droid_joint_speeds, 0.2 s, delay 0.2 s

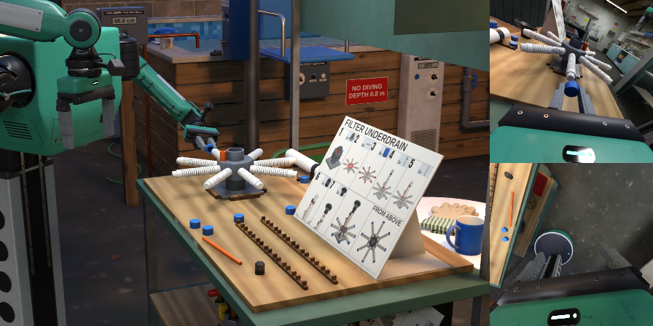R joints -18 128 25 118 -57 76 -142, 459 -350 355, 0 0 -100, 0 -100 0, 110. L joints 90 133 -136 109 -7 60 -119, 207 506 93, 71 -67 -21, -63 -74 22, 26. Torso joints 697. Base. Camera 1386 -1408 698, -46 84 -28, 88 48 -1

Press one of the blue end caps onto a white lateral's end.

[0.00, 0.00, 0.00, 0.00, 0.00, 0.00, 0.00, 0.00, 0.00, 0.00, -0.01, 0.02, 0.00, -0.03, 0.00, 1.00, 0.000, 0.000, 0.000, 0.00]
